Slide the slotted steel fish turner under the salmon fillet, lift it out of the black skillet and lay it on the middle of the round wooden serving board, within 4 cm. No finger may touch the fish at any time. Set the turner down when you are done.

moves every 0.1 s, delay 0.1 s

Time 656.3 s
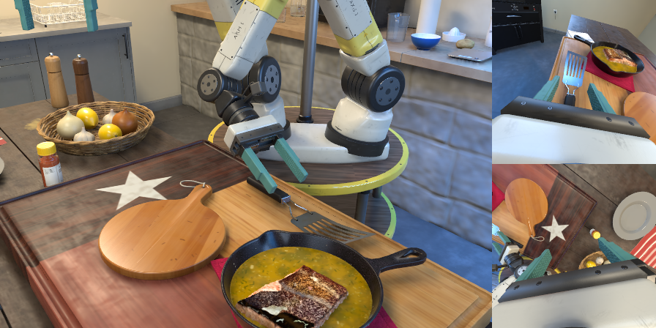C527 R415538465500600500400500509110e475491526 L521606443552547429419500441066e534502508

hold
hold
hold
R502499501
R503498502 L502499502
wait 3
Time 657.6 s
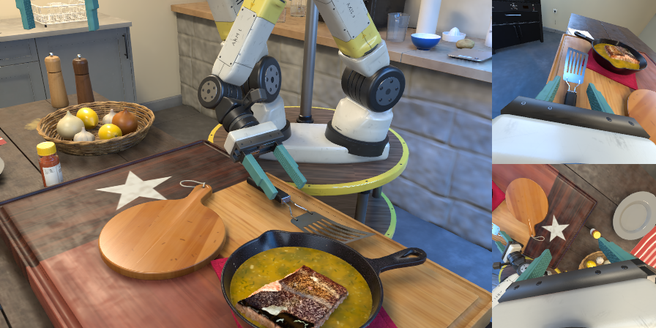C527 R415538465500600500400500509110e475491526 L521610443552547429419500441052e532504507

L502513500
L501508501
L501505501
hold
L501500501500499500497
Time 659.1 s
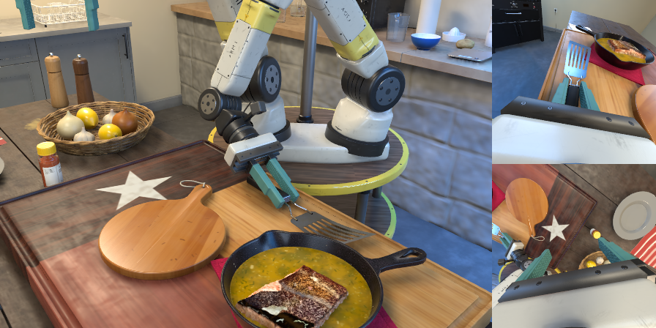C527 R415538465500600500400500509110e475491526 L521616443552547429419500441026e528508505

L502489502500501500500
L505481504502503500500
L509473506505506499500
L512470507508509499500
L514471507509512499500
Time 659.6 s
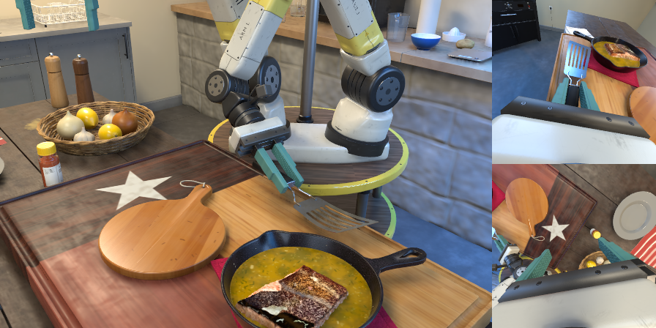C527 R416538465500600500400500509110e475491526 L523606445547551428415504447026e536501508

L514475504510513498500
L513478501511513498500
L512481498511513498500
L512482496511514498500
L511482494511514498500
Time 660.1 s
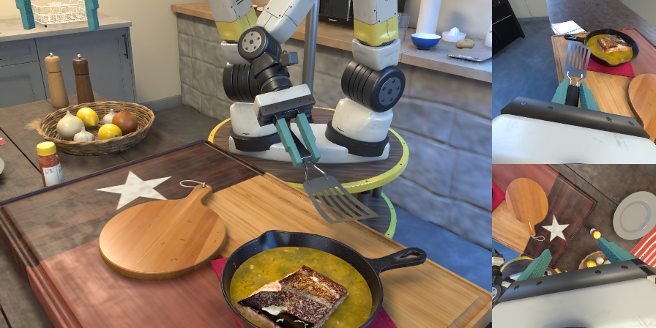C527 R416538465500600500400500509110e475491526 L530594445531564430405515472026e563489517

L511481492511513498500
L511481490511513498500
L511481489511514498500
L511482487511514498500
L511483486511514498500
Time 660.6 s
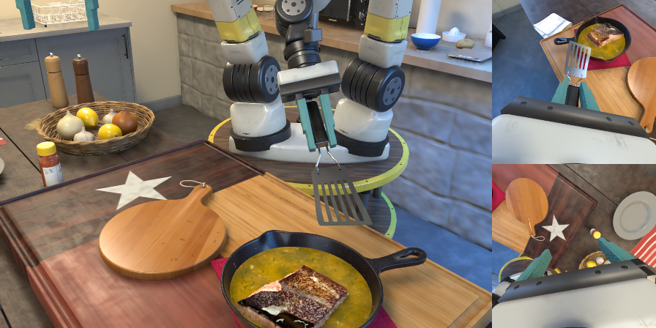C527 R416538465500600500400500509110e475491526 L535584439516577438402522501026e583486525

L511485485511514498500
L510487484510514498500
L510488483510514498500
L510489482511515498500
L509490480511515498500
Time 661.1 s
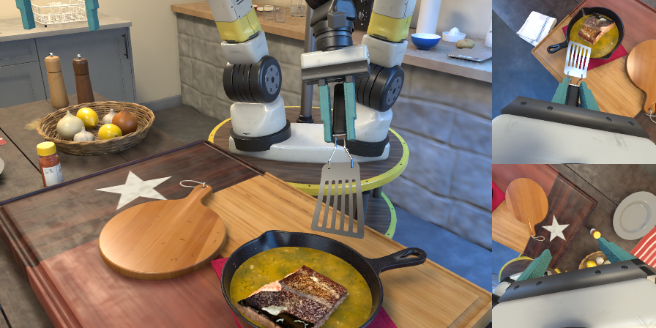C527 R416538465500600500400500509110e475491526 L541577429504589455408521534026e589486526

L509491478510514498500
L507491478510513498500
L506492480509513498500
L504495485507510499500
L503497490504506500500
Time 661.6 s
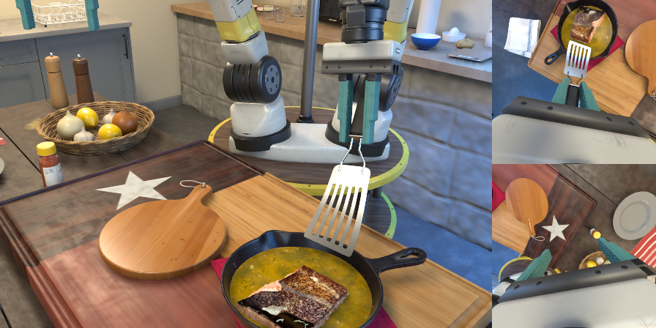C527 R416538465500600500400500509110e475491526 L544573418498595470419516556026e585488516

L502497496502503500500
hold
hold
L501500501
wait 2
L500502500501500499500
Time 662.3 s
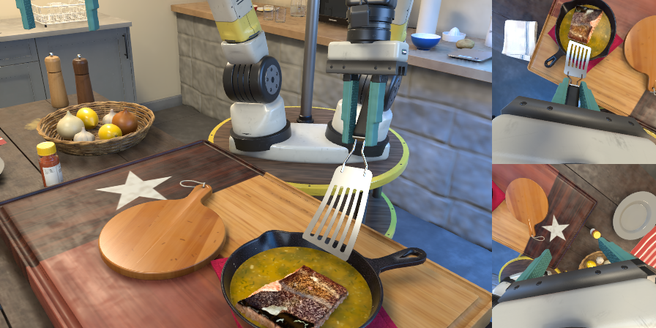C527 R416538465500600500400500509110e475491526 L544572416497596473421514560026e584488513

L498505498502500497500
L495509494504500496500
L493513492505500495500
L492515491505500494500
L493513492505500495500
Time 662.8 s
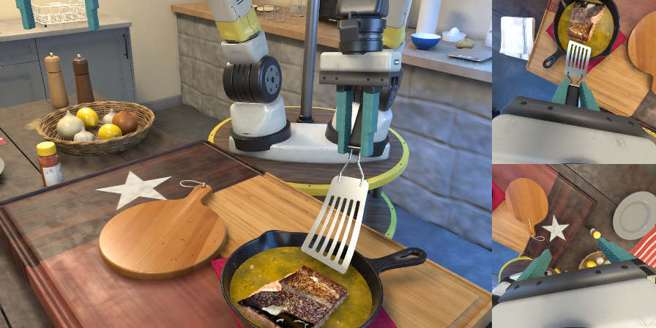C527 R416538465500600500400500509110e475491526 L542577413503598478422515560026e579491505

L495511493504500496500
L497509495502500498500
L499508499499500501500
L503508501496500504500
L505512502493500507500
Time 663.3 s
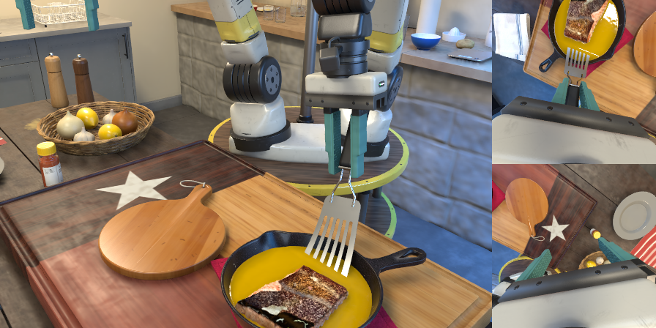C527 R416538465500600500400500509110e475491526 L539583410507598482422516561026e574493499

L506516502491500509500
L505517501490500510500
L503518498490500510500
L501517495490500510500
L499516494491500509500
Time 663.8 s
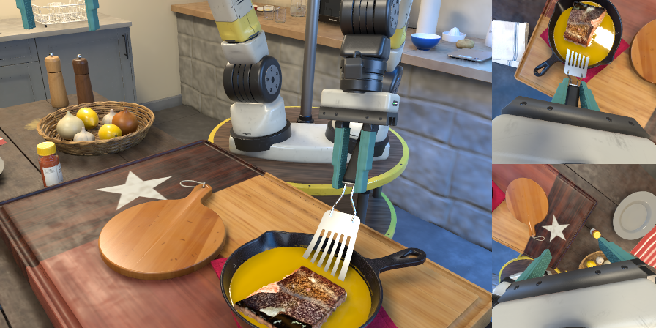C527 R416538465500600500400500509110e475491526 L541591409490594466420513559026e581491506

L498513493492500507500
L496512492493500506500
L495511491493500506500
L495511490494500506500
L495510489494500506500
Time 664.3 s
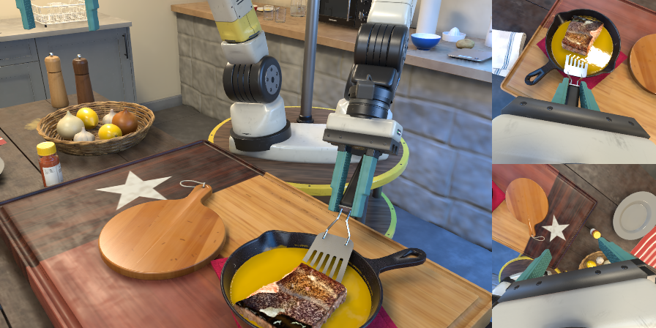C527 R416538465500600500400500509110e475491526 L539599405478585453418510557026e584491504

L494508489495500505500
L493503488497500503500
L492500488497501502500
L494497492494501503500
L497495495491501506500
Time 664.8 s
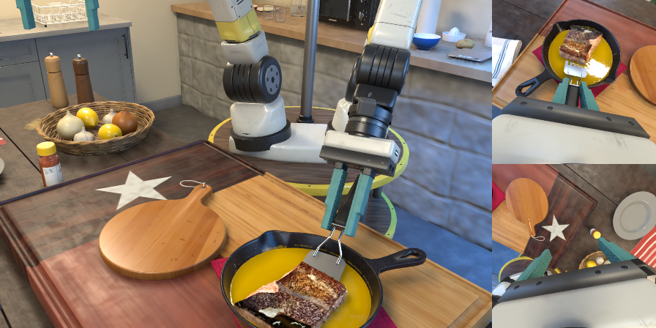C527 R416538465500600500400500509110e475491526 L535603398471579447418508557026e584494497

L498493498488501508500
L499493499486501510500
L499492500486501510500
L500491500488501509500
L501489501490501507500
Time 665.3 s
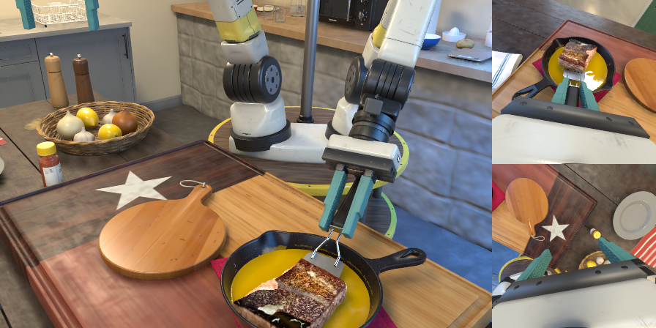C527 R416538465500600500400500509110e475491526 L534600397460562433418508556027e594496496

L502488502492500506500
L502486503494500506500
L502484503495500505500
L502480503495500504500
L502477502496500504500
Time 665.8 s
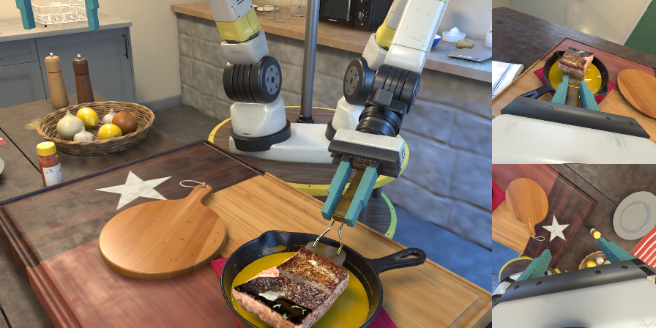C527 R416538465500600500400500509110e475491526 L534593397455551427417506556026e598494500

L502481501497500503500
L501487501497500502500
L500493501
R501499501
L501497501
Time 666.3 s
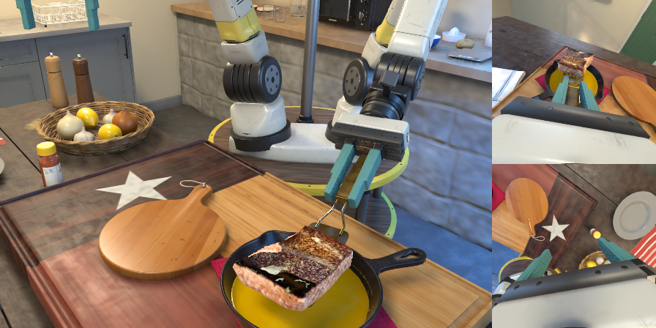C527 R416538465500600500400500509110e475491526 L535587398453548426417505555026e599493503

hold
hold
L501498501498500502500
hold
hold
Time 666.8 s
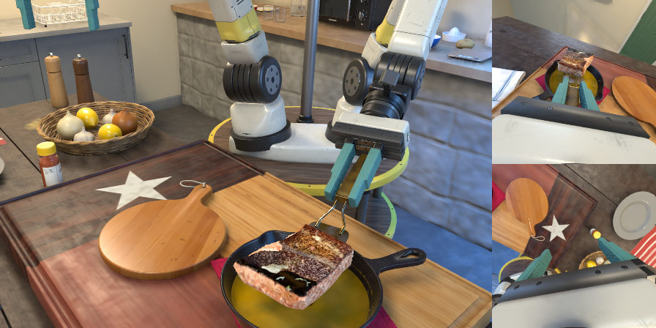C527 R416538465500600500400500509110e475491526 L535587398453548426417505555026e599493503

L496498504
L492497508498499501500
L484496514498497501500
L477496521498495501500
L469496527499494500500
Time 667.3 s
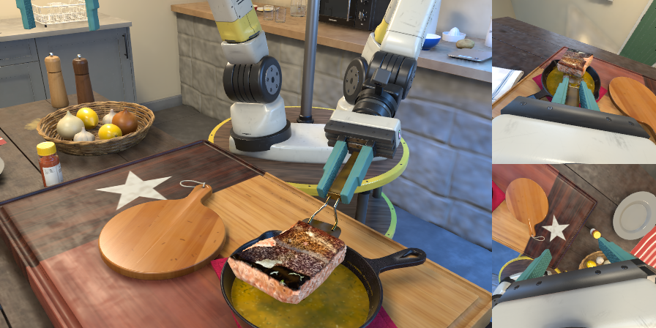C527 R416538465500600500400500509110e475491526 L531586401455547424416505554026e596492505

L464496531499493500500
L461496532499492501500
L461497533500492501500
L461497533500492500500
L461497532500492500500
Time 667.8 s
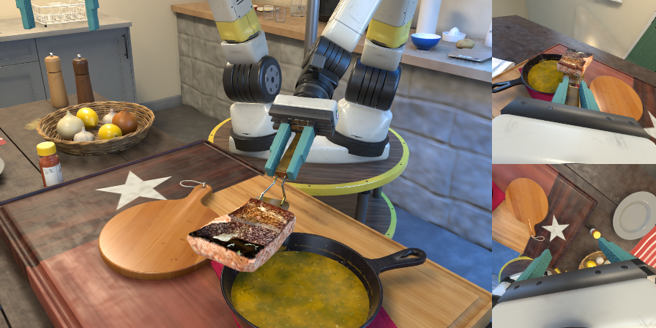C527 R416538465500600500400500509110e475491526 L511585417465548420409505542026e583489510

L461497531500492500500
L461498531500492500500
L462500529501492499500
L463502527502493499500e467510488
L465504524504493499500
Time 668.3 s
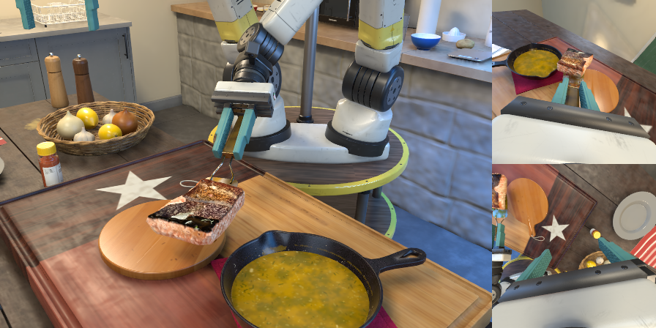C527 R415538465500600500400500509110e475491526 L487586435480552417404506527026e563492506

L467506521505494498500
L470505518504495498500
L476504515503496498500
L484502510502497499500
L491501506
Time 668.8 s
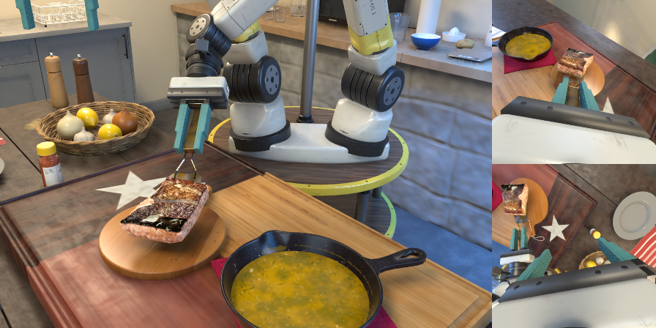C527 R415538465500600500400500509110e475491526 L472589444490561421402508518026e550497503

L497499503499499500500
L500498502
hold
hold
hold
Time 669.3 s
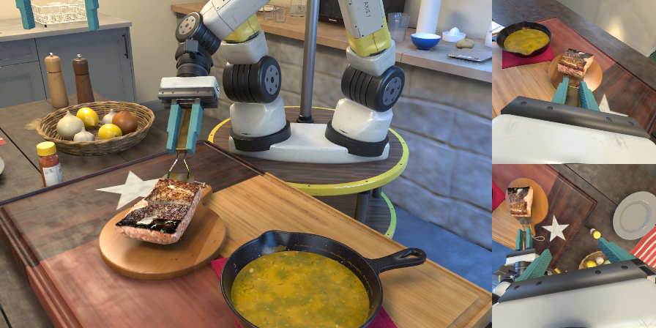C527 R416538465500600500400500509110e475491526 L469590446492563423402508517026e548498502

hold
L501497500
L501496500
hold
hold
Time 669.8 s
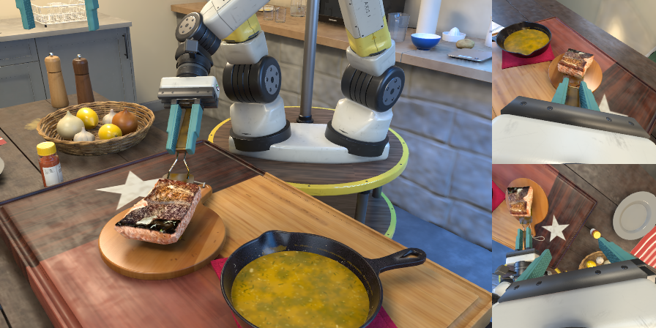C527 R416538465500600500400500509110e475491526 L469590445492563423402508517026e548498502

hold
L501496499499500499500
L500495497502500498500
L499494495506500498500
L498492493509500497500
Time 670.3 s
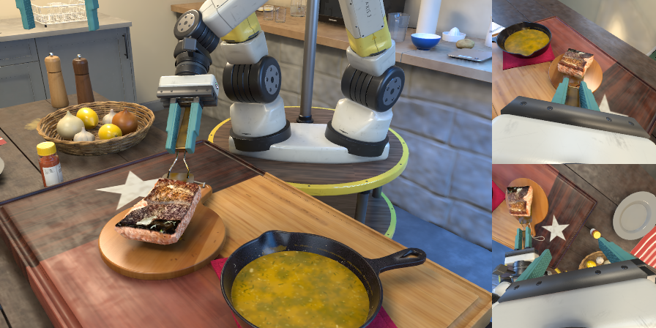C527 R416538465500600500400500509110e475491526 L469589444493565424402510517026e548498501

L498489490510500496500
L497488489511500495500
L497486488511500495500
L496485489510500496500
L497487492509500497500
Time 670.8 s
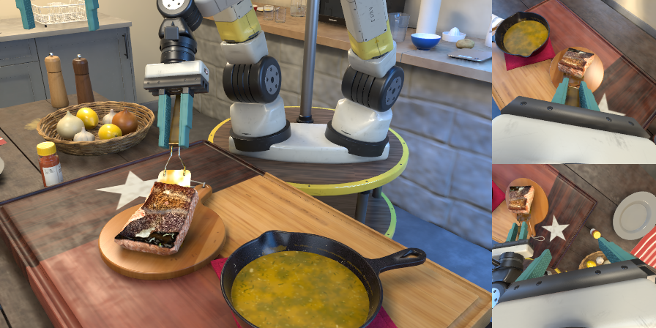C527 R416538465500600500400500509110e475491526 L467584439500581441403514519026e549501494

L498489497508500497500
L500492503506500498500
L502495509503500499500
L503498516501500499500
L504500521
